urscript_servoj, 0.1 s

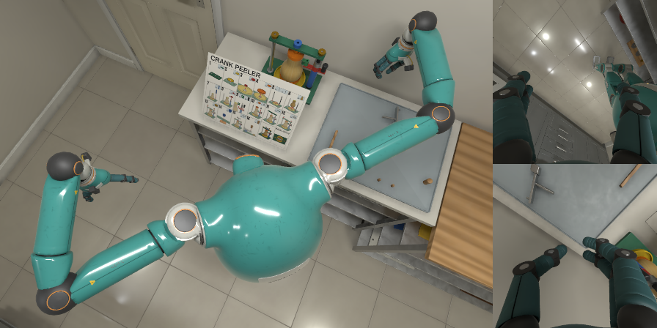R joints 96 113 -84 77 -73 97 81, 326 -643 240, 1 1 -100, 9 100 1, 23, tips 0 -21 145, 12 20 147, -12 20 147. L joints 105 127 -70 127 -60 103 -63, 232 430 277, 0 0 -100, 0 -100 0, 126, tips 0 75 145, 12 -74 147, -12 -74 147. Torso joints 477. Base. Camera -98 92 1131, 28 -11 -95, -35 -94 0
servoj([1.6768, 1.9754, -1.4660, 1.3519, -1.2791, 1.6923, 1.4104]) # right
rq_move(208) # right
set_thumb([0.000, -0.021, 0.145]) # right
set_index([0.012, 0.020, 0.147]) # right
set_middle([-0.012, 0.020, 0.147]) # right
servoj([1.8249, 2.2192, -1.2291, 2.2190, -1.0446, 1.8051, -1.0995]) # left
rq_move(0) # left
set_thumb([0.000, 0.075, 0.145]) # left
set_index([0.012, -0.074, 0.147]) # left
set_middle([-0.012, -0.074, 0.147]) # left
set_torso([0.477])
set_base([0.000, 0.000, 0.0000])

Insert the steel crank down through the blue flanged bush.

servoj([1.5916, 2.0303, -1.5438, 1.3492, -1.2351, 1.5612, 1.4264]) # right
rq_move(207) # right
set_thumb([0.000, -0.021, 0.146]) # right
set_base([0.000, 0.000, -0.0002])
